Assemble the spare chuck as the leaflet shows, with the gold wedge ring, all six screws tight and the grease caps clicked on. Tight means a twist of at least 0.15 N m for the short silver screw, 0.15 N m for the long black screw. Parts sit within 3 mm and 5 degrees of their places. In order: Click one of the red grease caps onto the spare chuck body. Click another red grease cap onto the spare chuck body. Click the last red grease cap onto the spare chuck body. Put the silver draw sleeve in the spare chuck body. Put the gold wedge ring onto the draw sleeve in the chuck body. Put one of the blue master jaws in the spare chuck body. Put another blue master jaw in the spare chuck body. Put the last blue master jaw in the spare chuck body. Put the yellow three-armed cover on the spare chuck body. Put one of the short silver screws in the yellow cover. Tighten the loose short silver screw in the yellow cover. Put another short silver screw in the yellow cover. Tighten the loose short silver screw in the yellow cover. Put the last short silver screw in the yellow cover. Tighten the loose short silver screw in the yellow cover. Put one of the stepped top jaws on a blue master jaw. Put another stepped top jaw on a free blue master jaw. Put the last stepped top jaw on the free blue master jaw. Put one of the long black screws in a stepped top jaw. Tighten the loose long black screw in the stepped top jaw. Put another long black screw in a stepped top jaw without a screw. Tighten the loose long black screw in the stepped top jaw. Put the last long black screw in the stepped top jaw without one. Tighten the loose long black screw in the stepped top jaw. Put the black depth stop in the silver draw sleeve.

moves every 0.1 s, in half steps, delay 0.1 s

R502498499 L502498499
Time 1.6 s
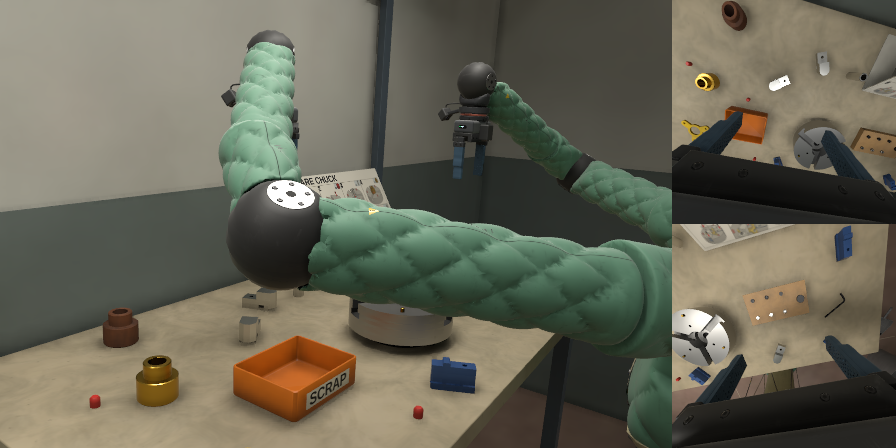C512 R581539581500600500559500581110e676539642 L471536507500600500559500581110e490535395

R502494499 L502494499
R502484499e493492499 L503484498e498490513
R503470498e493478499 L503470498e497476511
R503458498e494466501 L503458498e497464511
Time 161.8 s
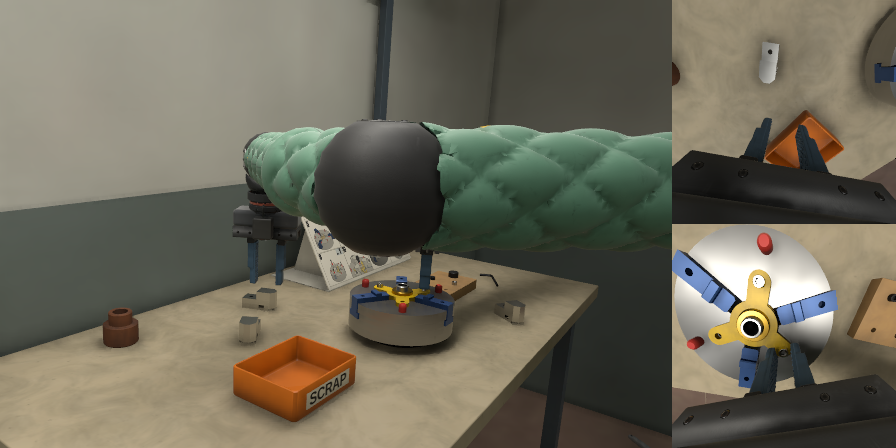C512 R550590524500600500507500600020e647525605 L474579486500600500599500489035e515516365

R502496499500402500480
R503496501500440500500
hold
hold
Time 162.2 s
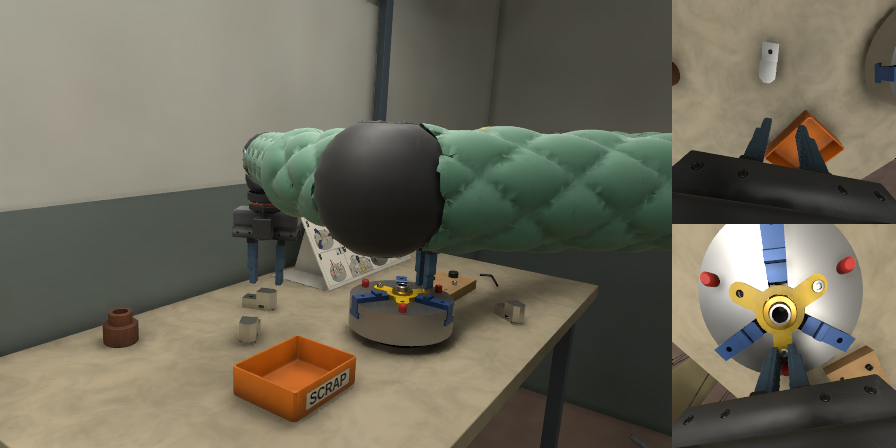C512 R550590523500600500445500583011e646523605 L474579486500600500599500489035e515516365

hold
hold
R503498501501546502500
R504498502501592502500
R504498502500608500500
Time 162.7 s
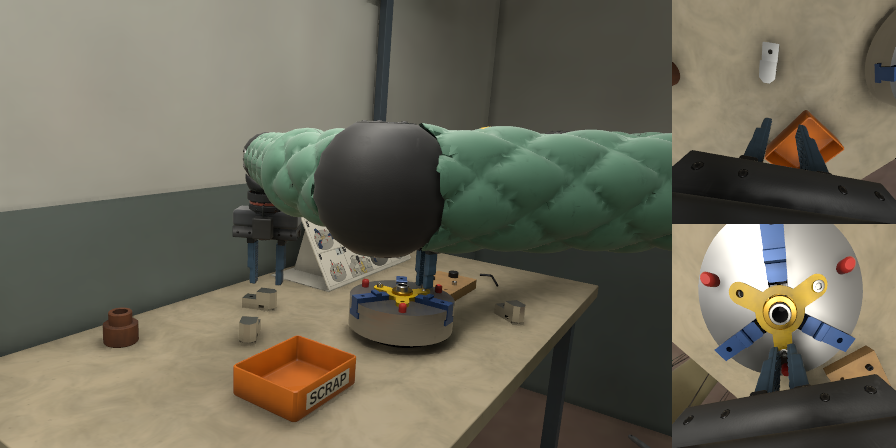C512 R550590523500600500455500589011e646523605 L474579486500600500599500489035e515516365

R503498501500608500500
R503498501500610500500
R503498501500610500500e493508495
R503498501500608500500
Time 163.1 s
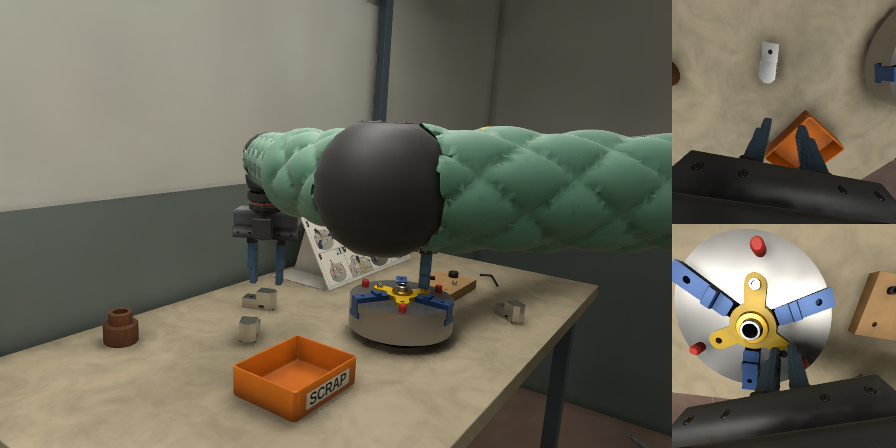C512 R550590524500600500534500594011e647525605 L474579486500600500599500489035e515516365

R503498501500608500500
R503498501500608500500
R503498501500608500500
R503498501500610500500
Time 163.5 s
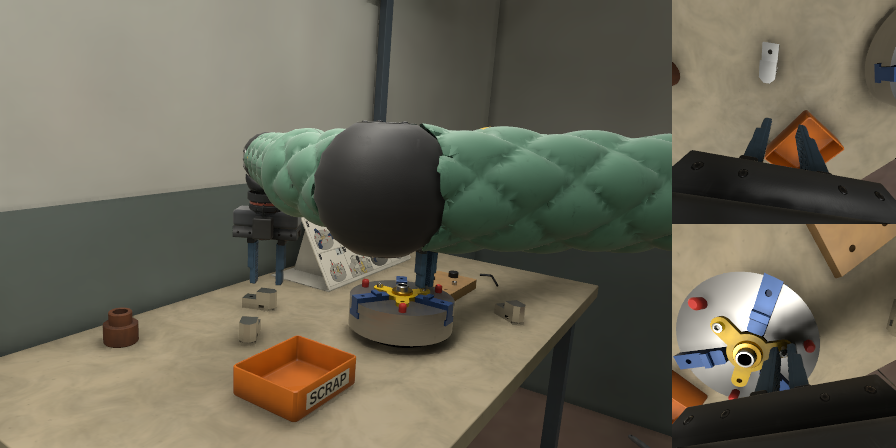C512 R550590524500600500592500540011e647527605 L474579486500600500599500489035e515516365

R503498501500610500500
R503498501500608500500
R502498499500608500500
R502498499500608500500
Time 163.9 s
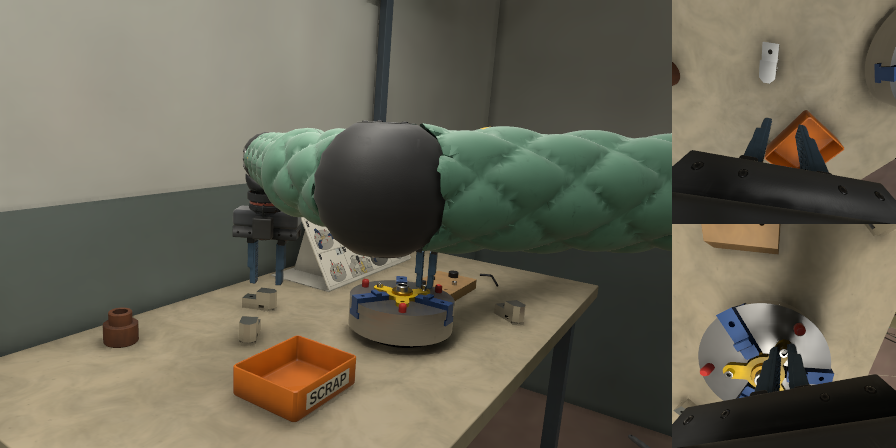C512 R550590524500600500592500460011e647530605 L474579486500600500599500489035e515516365

R502498499500610500500e494516494
R502498499500610500500
R502498499500610500500
R501498502501608502500
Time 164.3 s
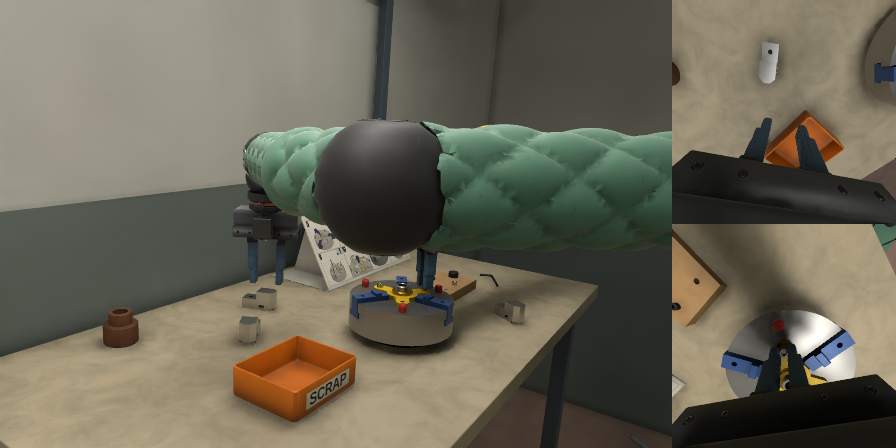C512 R551590524501600500534500406011e647532605 L474579486500600500599500489035e515516365

R501498502501608502500
R503498501500608500500e494516494
R503498501500612500500
R503498501500610500500
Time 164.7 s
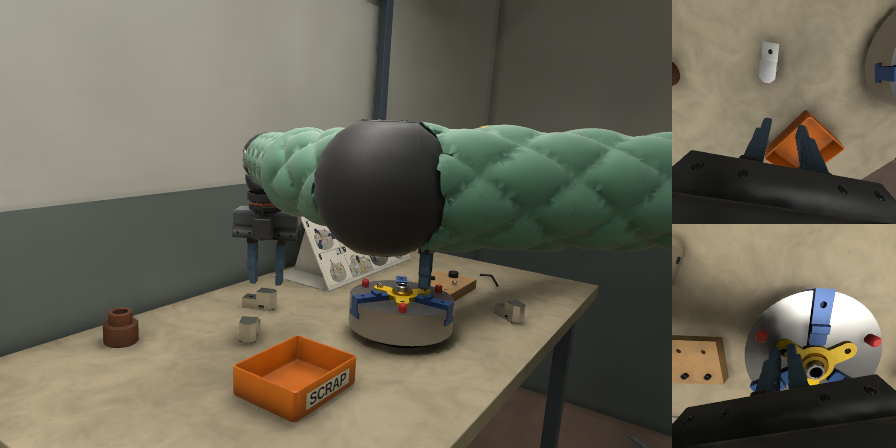C512 R550590524501600500455500411010e647535605 L474579486500600500599500489035e515516365

R503498501501608502500
R503498501501610502500
R503498501500610500500
R503498501500608500500
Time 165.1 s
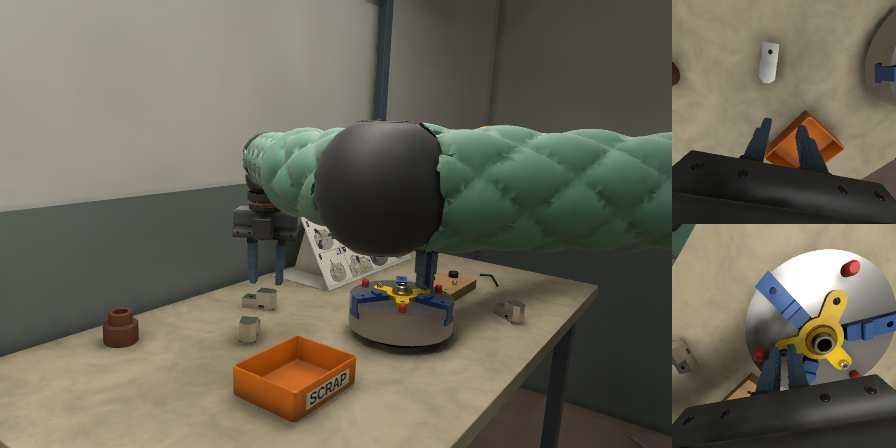C512 R550590524500600500404500473010e648539604 L474579486500600500599500489035e515516365

R503498501500610500500e492520491
R503498501500588500514
R503498501500544500510
R503496501500512500500
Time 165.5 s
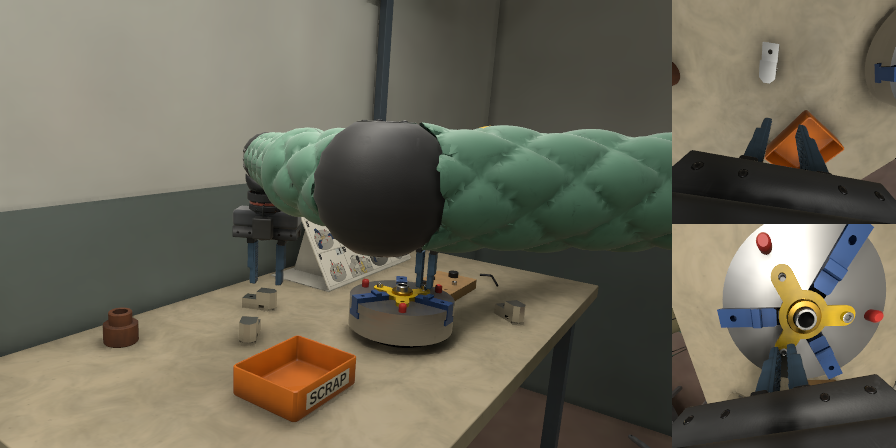C512 R550590524500600500409500540010e648543604 L474579486500600500599500489035e515516365

R502496499
hold
hold
R504498500500478500500
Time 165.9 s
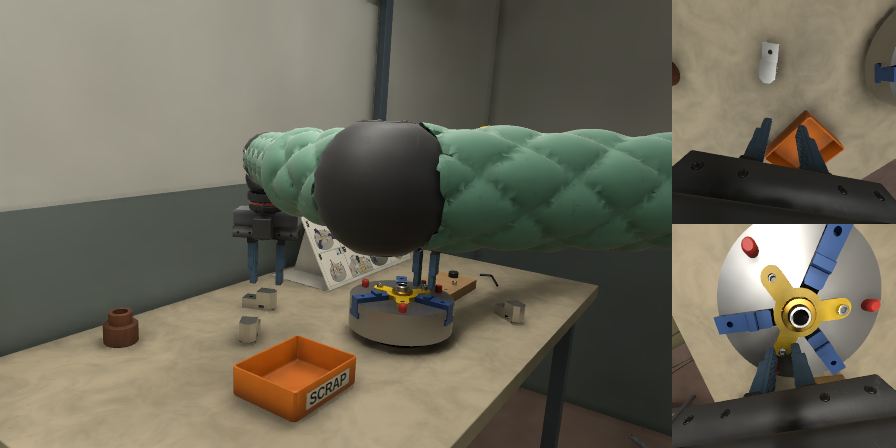C512 R550590524500600500414500551020e648543604 L474579486500600500599500489035e515516365

R504498500500436500500
R503496501500406500500
R503496501500394500500
R503496501498392501500
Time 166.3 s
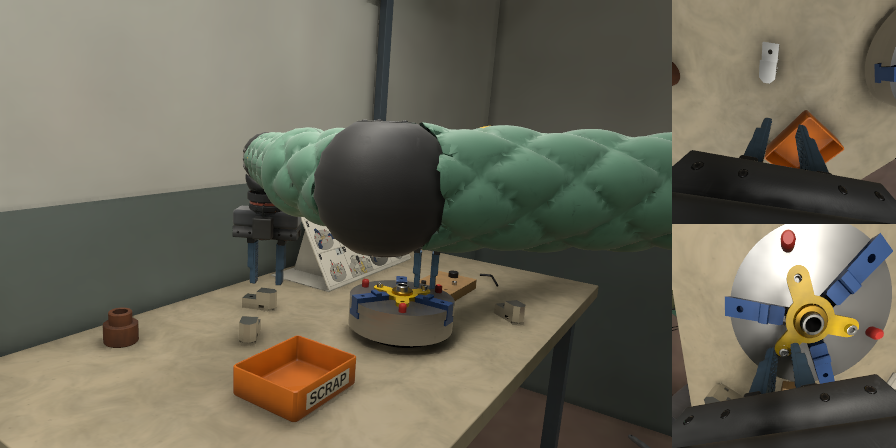C512 R550590524500600500401500512020e648541604 L474579486500600500599500489035e515516365

R503496501498390501500e492484498
R503498501500392500500
R502498499501392502500
R502496499498390501500
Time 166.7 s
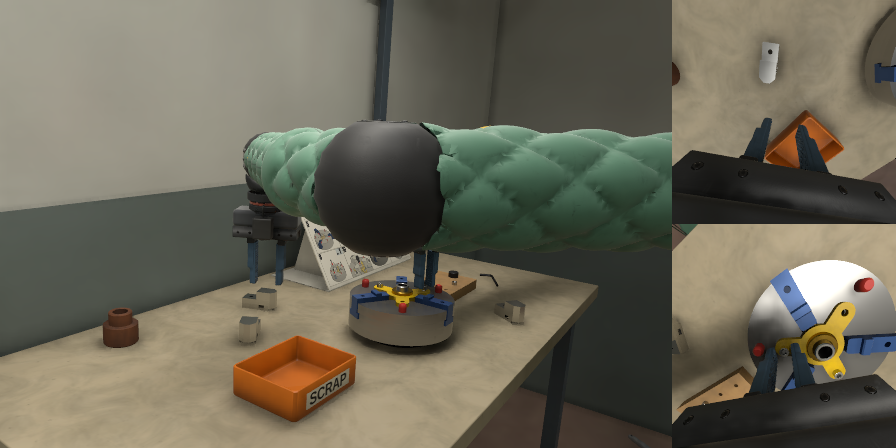C512 R550590524501600500423500436020e647537605 L474579486500600500599500489035e515516365

R504496500500390500500
R505498501500392500500
R503498501500394500500
R503496501498392501500e491484496
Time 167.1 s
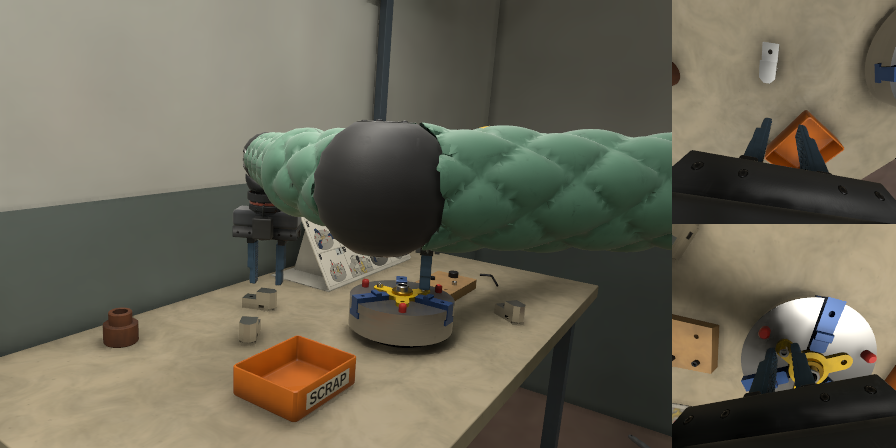C512 R551590524501600500495500400020e647534605 L474579486500600500599500489035e515516365

R502496499498392501500
R503496501500390500500
R503496501500392500500
R503496501500394500500
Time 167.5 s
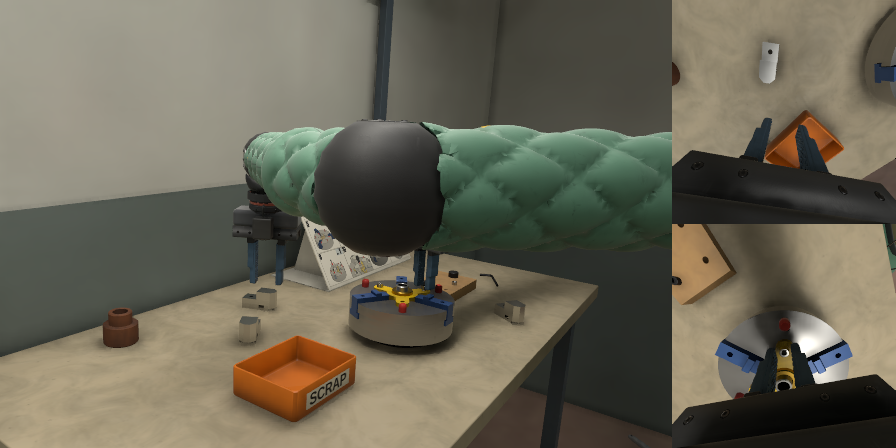C512 R550590524501600500569500428020e647530605 L474579486500600500599500489035e515516365

R503498501500392500500
R502498499498390501500
R502496499498392501500
R504496500500392500500
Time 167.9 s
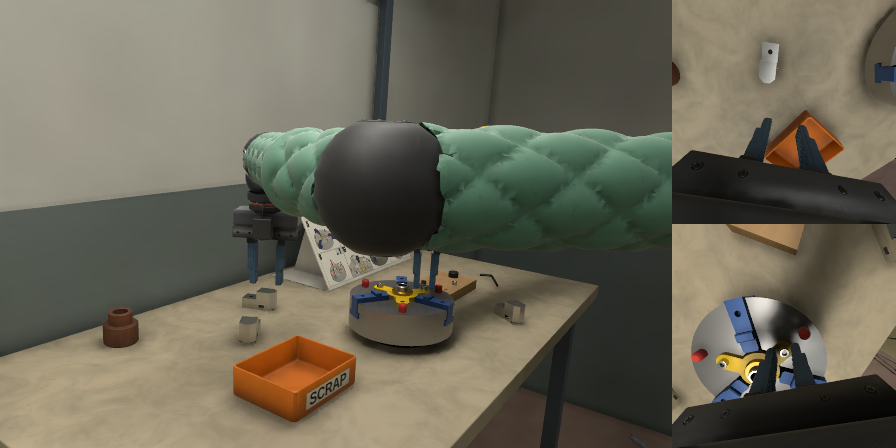C512 R550590524500600500600500501020e647528605 L474579486500600500599500489035e515516365

R504498500500390500500
R503498501500392500500e494494497
R503496501500390500500
R503496501500394500500
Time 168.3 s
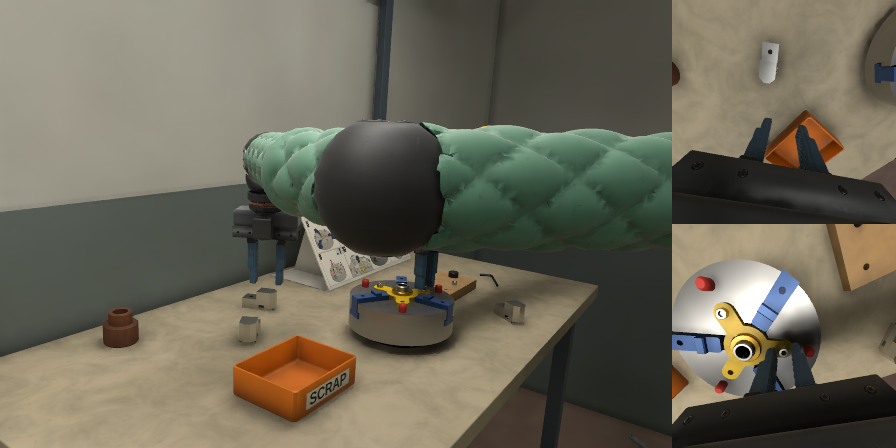C512 R550590524500600500567500574020e647526605 L474579486500600500599500489035e515516365

R503498501500392500500
R503498501500392500500
R502496499500394500500e494494497
R502496499500394500480
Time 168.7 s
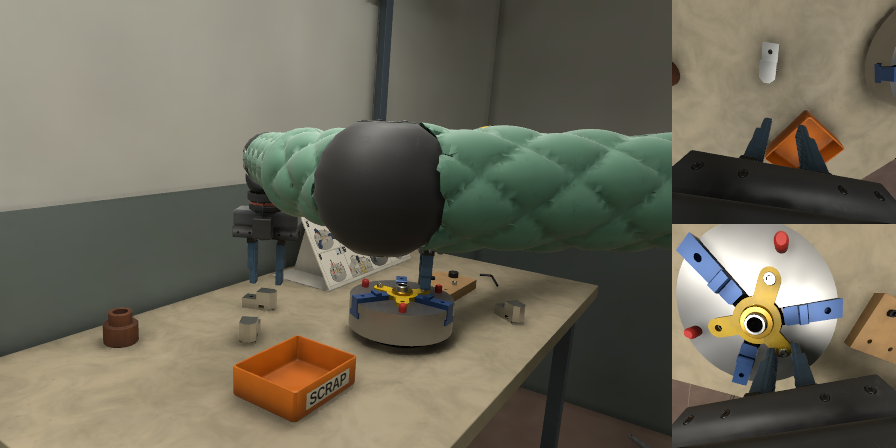C512 R550590524500600500494500600020e647524605 L474579486500600500599500489035e515516365

R503496501500428500500
R503498501500470500500
hold
R503498501500500500500
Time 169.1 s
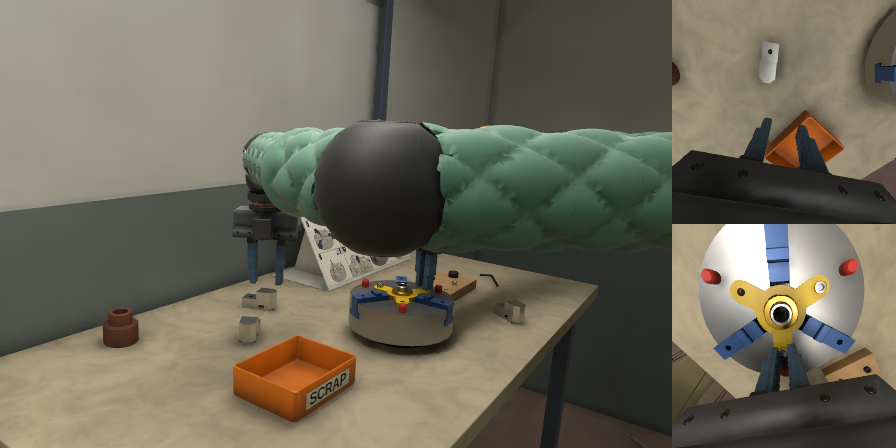C512 R550590523500600500444500583012e646523605 L474579486500600500599500489035e515516365

hold
hold
R503498501500546500500
R503498501500592500500
R503498501500606500500
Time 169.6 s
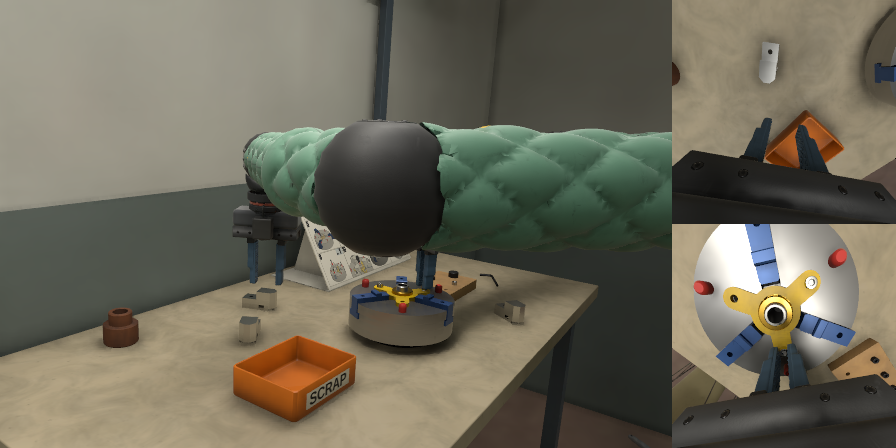C512 R550590523500600500465500594012e646523605 L474579486500600500599500489035e515516365

R503498501501606502500
R503498501501608502500e492512493
R503498501500608500500
R503498501500610500500
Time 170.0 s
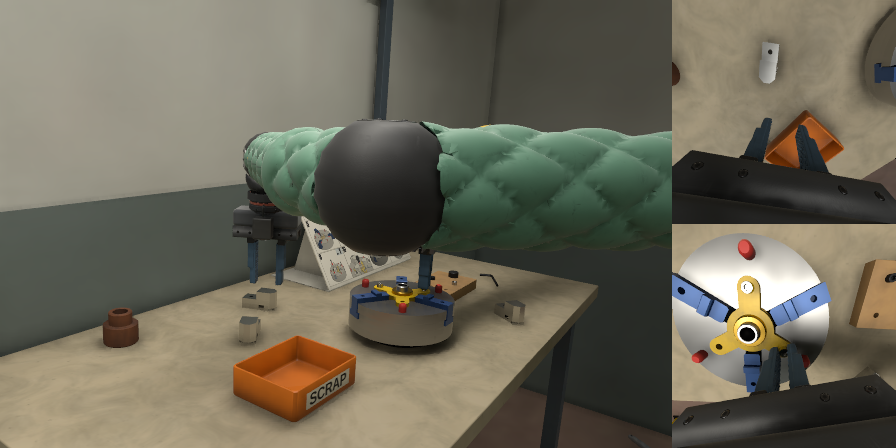C512 R550590524500600500543500590012e647525605 L474579486500600500599500489035e515516365

R503498501500608500500
R503498501500610500500
R503498501500608500500e493508495
R503498501500610500500
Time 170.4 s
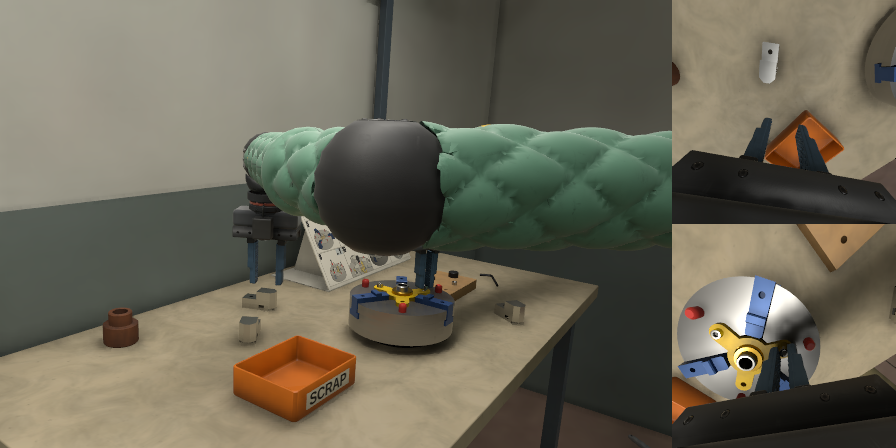C512 R550590524500600500595500530012e647528605 L474579486500600500599500489035e515516365

R503498501500608500500
R503498501500608500500
R503498501502608499500
R503498501502608499500
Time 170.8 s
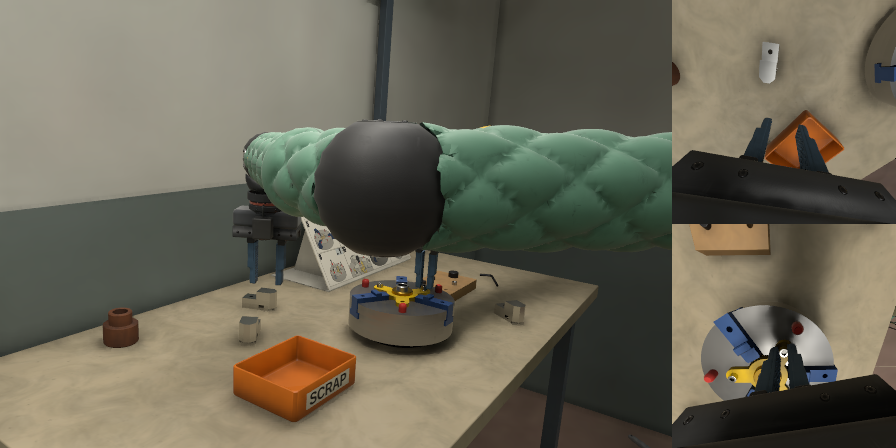C512 R550590524500600500587500451012e647529605 L474579486500600500599500489035e515516365

R502498499500610500500
R502498499500610500500
R503498501500608500500
R503498501501608502500
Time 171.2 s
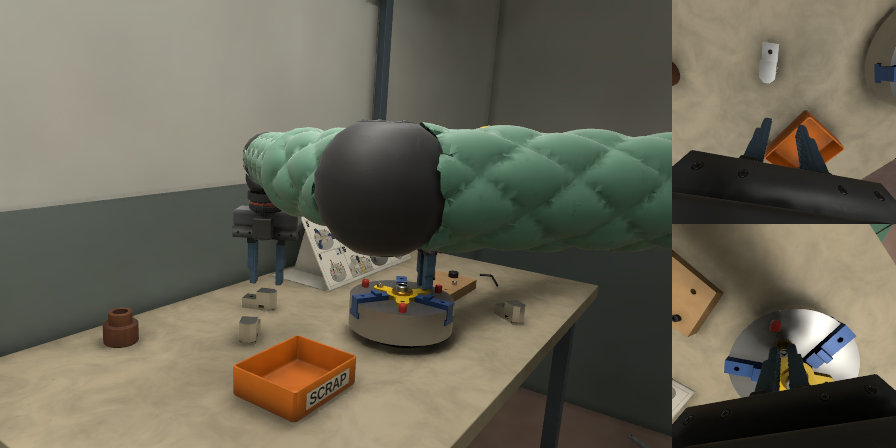C512 R551590524501600500524500403012e647532605 L474579486500600500599500489035e515516365

R501498502501610502500e494514494
R501498502500610500500
R501498502500608500500
R501498502501608502500
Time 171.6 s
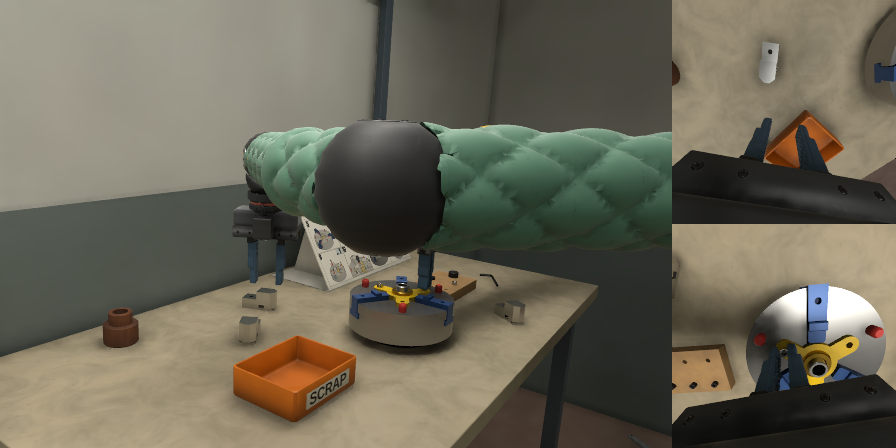C512 R551590523501600499445500416012e647535605 L474579486500600500599500489035e515516365

R501498502501608502500
R501498502500608500500
R501498502500608500500
R501498502501608502500
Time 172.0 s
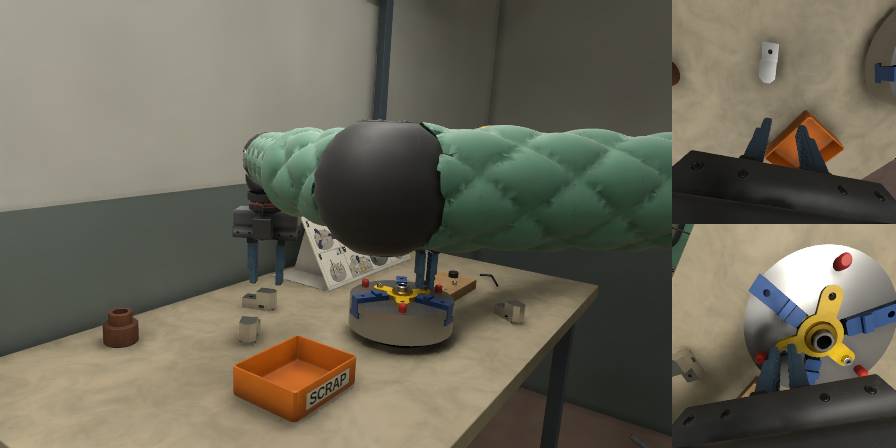C512 R550590523500600499402500482012e648539604 L474579486500600500599500489035e515516365

R501498502503610501500e493516492
R503498501500588500515
R503498501500548500508
hold
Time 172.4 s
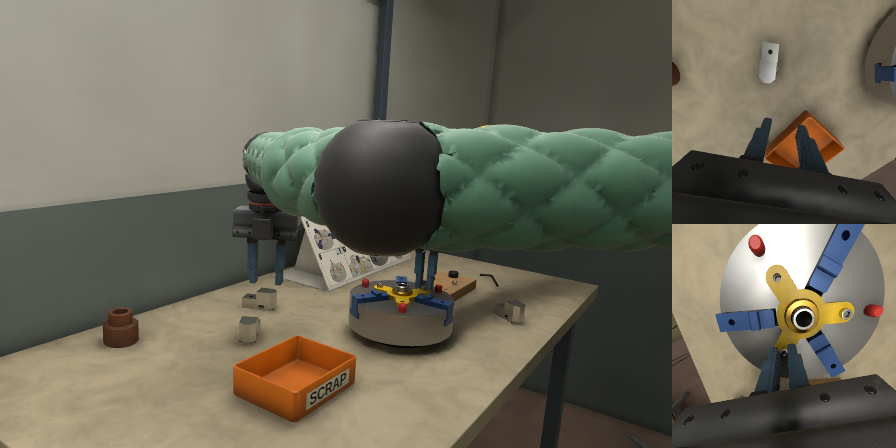C512 R550590523500600499413500549015e648543604 L474579486500600500599500489035e515516366

hold
hold
hold
R503496501500478500500
R503496501500436500500
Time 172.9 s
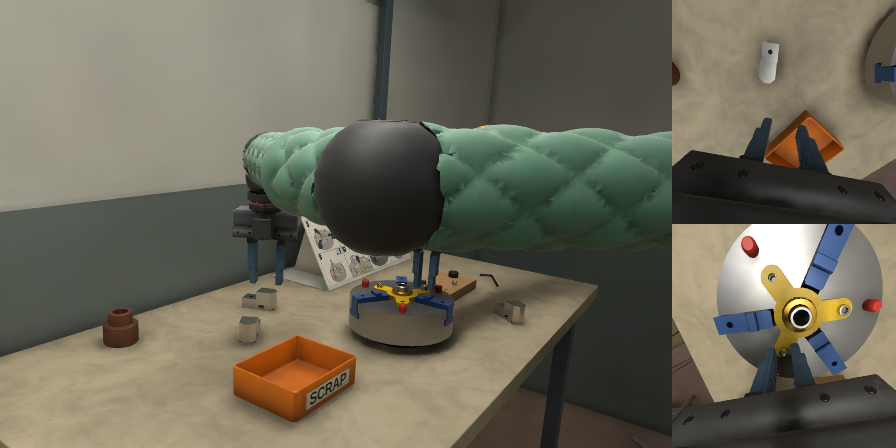C512 R550590524500600500414500551020e648543604 L474579486500600500599500489035e515516365

R503498501500404500500
R503498501500392500500
R503496501498394501500
R503496501498390501500
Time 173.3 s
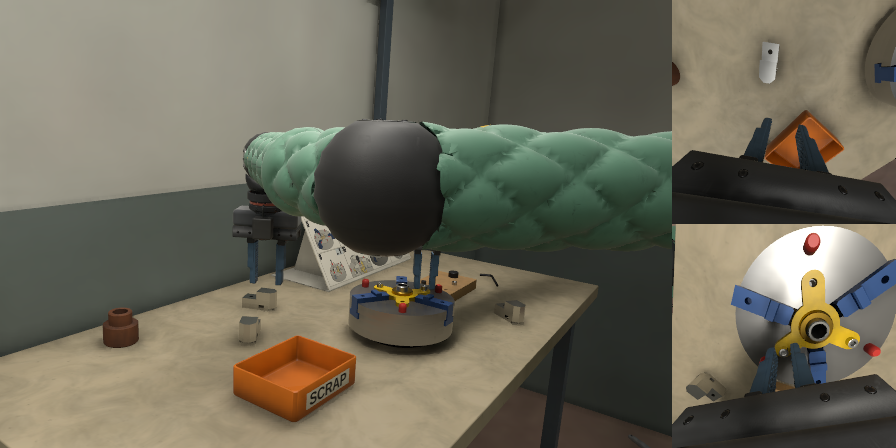C512 R550591524500600500400500492020e648540604 L474579486500600500599500489035e515516365

R504498500500392500500e493482499
R503496498501394502500
R502494499501392502500
R503498501500392500500
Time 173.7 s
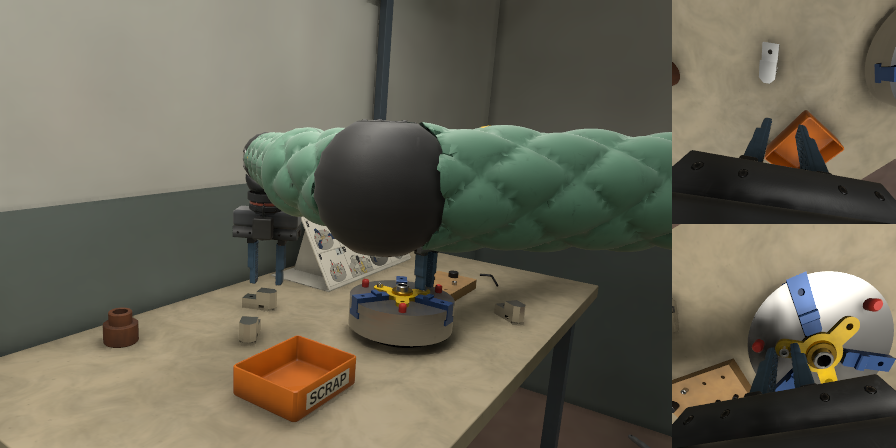C512 R550590524500600500438500421020e647536605 L474579486500600500599500489035e515516365

R503498501500392500500
R503496501500392500500
R503496501500392500500
R503496501500392500500
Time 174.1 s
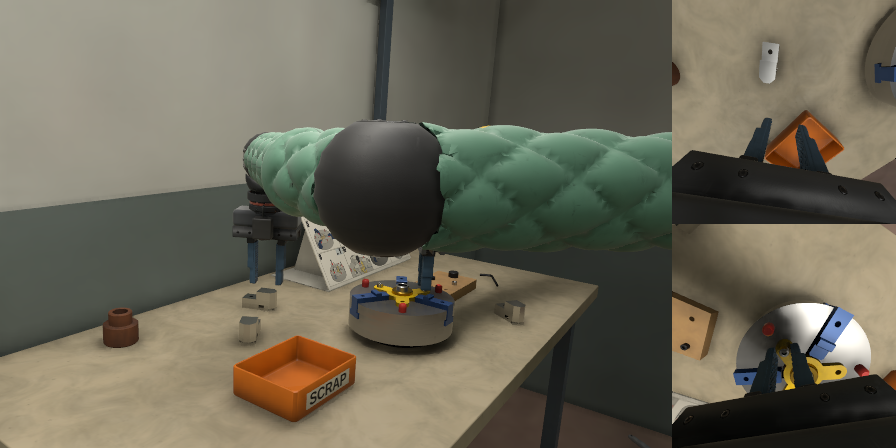C512 R550590524500600500515500401020e647533605 L474579486500600500599500489035e515516365

R504498500500394500500
R504496500500390500500
R503496501499392498500
R503496501499392498500e490492494
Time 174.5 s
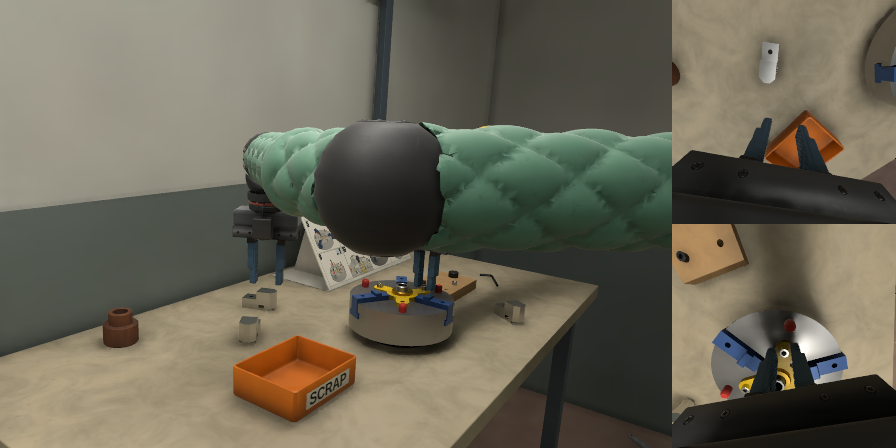C512 R551590524500600501582500443020e647530605 L474579486500600500599500489035e515516365

R502498499498392501500
R502498499498392501500
R503498501500392500500
R503496501500390500500e490490494
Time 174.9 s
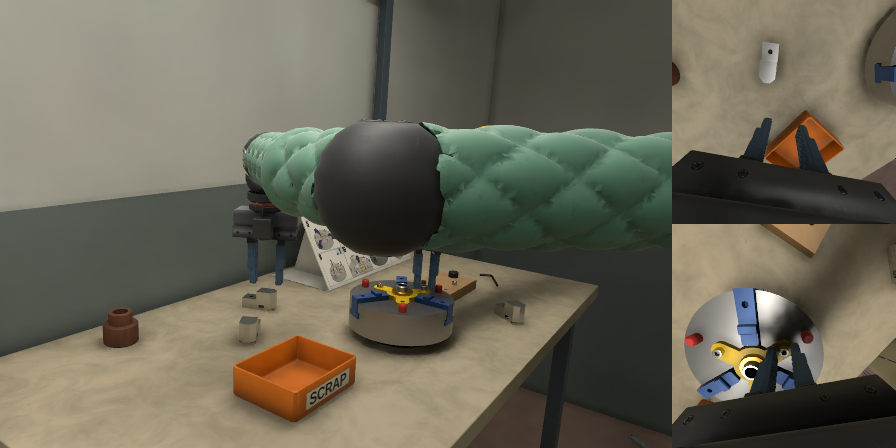C512 R550591524500600500598500520020e647528605 L474579486500600500599500489035e515516365

R503496501500390500500
R503496501500392500500
R503498501500392500500
R503498501500392500500
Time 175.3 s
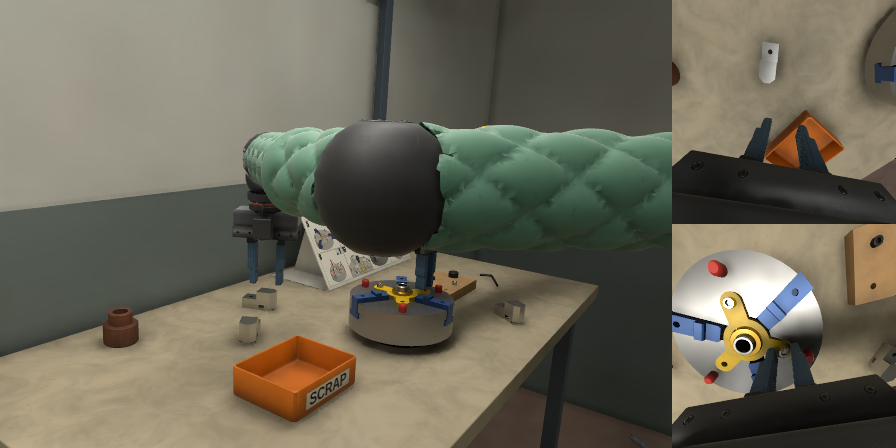C512 R550590524500600501552500585020e646525605 L474579486500600500599500489035e515516365

R504496500500392500500
R503496498500390500500
R502498499500396500480
R503498501500430500500e494494497
